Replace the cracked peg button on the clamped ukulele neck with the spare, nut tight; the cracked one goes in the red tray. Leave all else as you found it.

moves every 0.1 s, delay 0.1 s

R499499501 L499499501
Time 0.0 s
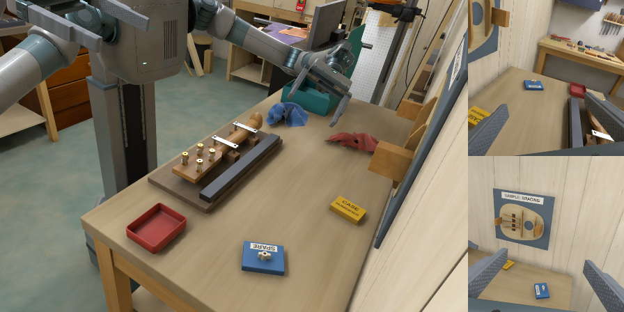C533 R461536394592524471469504405128e362593394 L565590455457532416412463531128e574598589

B499496500
B495487500
B490474500
B486462500
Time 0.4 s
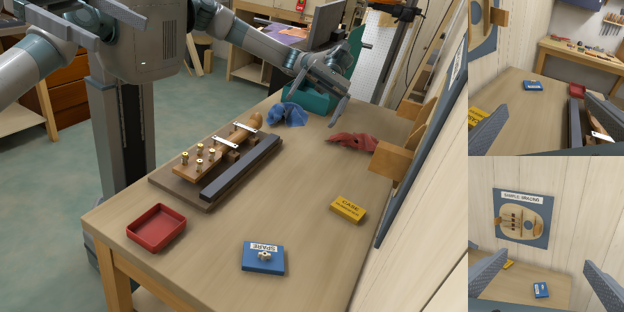C533 R457535392592525471469503405128e357593391 L561591453457531416413462531128e569598586

B483451500
R496500498 B480444500
B478441500
B478441500
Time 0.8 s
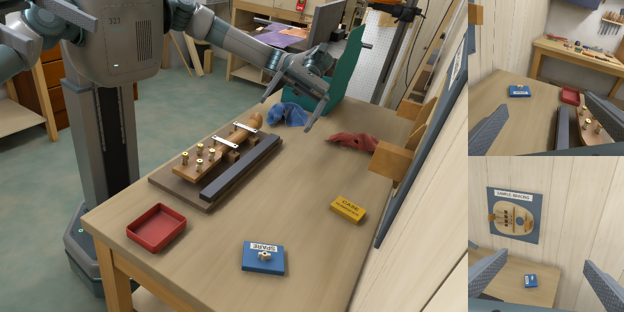C533 R435536379592525471469504405128e336592379 L539590439457532416412463531128e549598574

B479443500
B482449500
B485458500
B488468500
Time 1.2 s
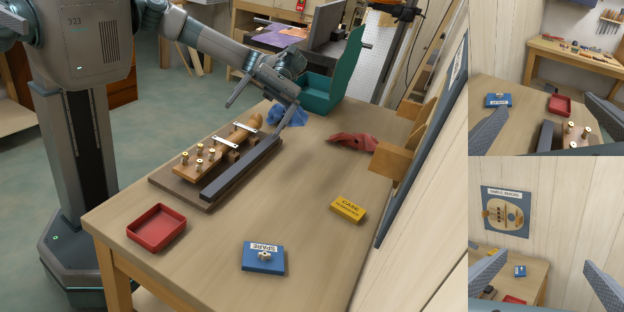C533 R414536367593524471469504405128e316592368 L518590427457532416412463531128e528598562

B493481500
hold
hold
hold
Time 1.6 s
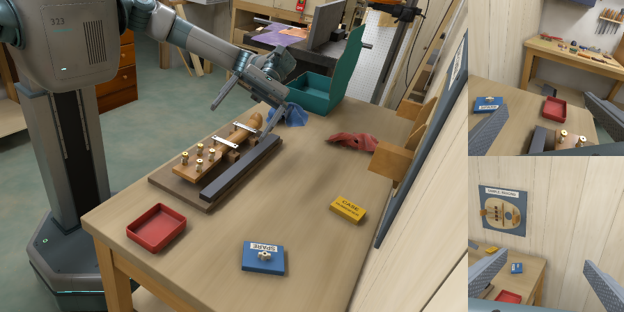C533 R411535365592525471469504405128e312592365 L514590425457532416412463531128e524598560

L499499501
hold
hold
hold
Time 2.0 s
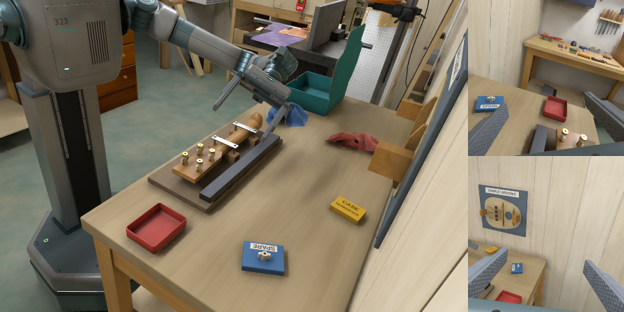C533 R410536365592524471469504405128e312592365 L514590425457532416412463531128e524598560

hold
R502501503500499501460 L499499502501501499478
R503503504500497503460 L496498503502503497474
R506508507499494506460 L493498505504506493500
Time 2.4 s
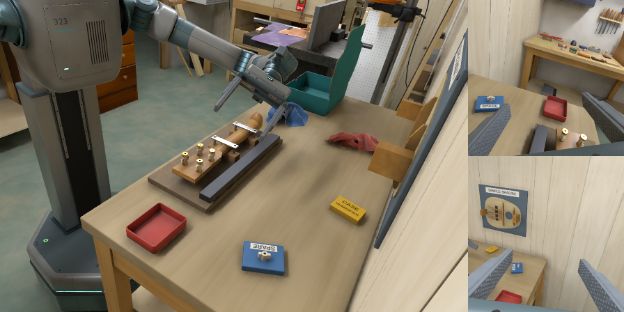C533 R411536365592526472470503405088e312592365 L514590426456533416412463531102e524598559

R510513509499491509474 L491497506506509490500
R516520513499487512500 L489497508508513487500
R523527517499485514500 L488497510509515485500
R529534521499484515500 L487497511510516484500
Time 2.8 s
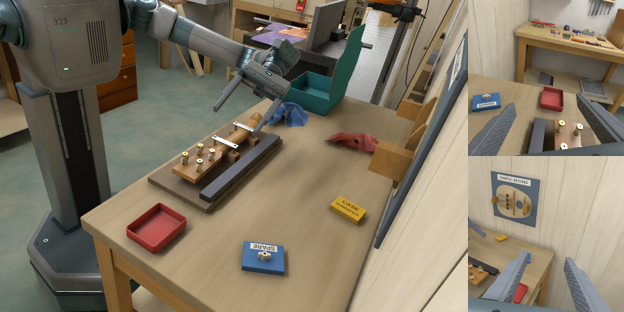C533 R415541368592535481480500402062e311589364 L511590427452543423412471538102e526594557

R534540523499484515500 L487496511510516483500
R538544525499485515500e534501490 L487496511511516483500
R540546526499485514500 L487496511511516482500
R542547527499487512500 L488496512511516482500
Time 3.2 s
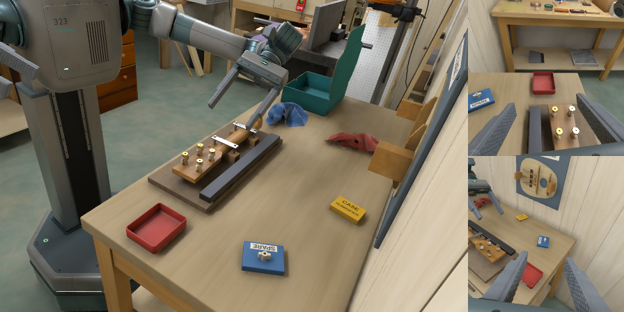C533 R427554374586550497498498400062e316586361 L507589431450560438416483552102e529585550

R543547527499488511500 L489496512511516483500
R543547527499490509500 L489495512511516483500
R543547526499491509500 L489495512511516483500
R543547526499492508500 L489495512510516483500
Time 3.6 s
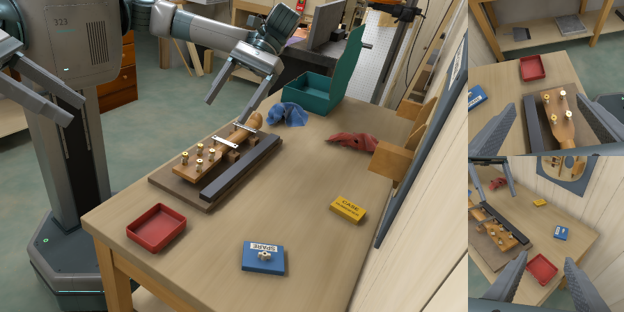C533 R442570382579561508512498401062e332591359 L504588434454576455424493565102e530575542

R543546525500493507500 L490495512510516483500
R543546525500494505500 L491495511510515484500
R542545524500495504500 L492495510509513486500
R539541522499496503500 L494496508507510489500
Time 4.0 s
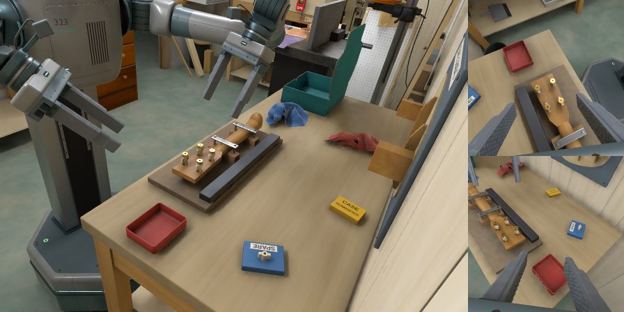C533 R457586389573567515520500402062e347598360 L501586438463588471436499577102e530566534

R534535519499497503500 L495497506505507493500
R526526515
R518518511 L498499502501502498500
R509510506
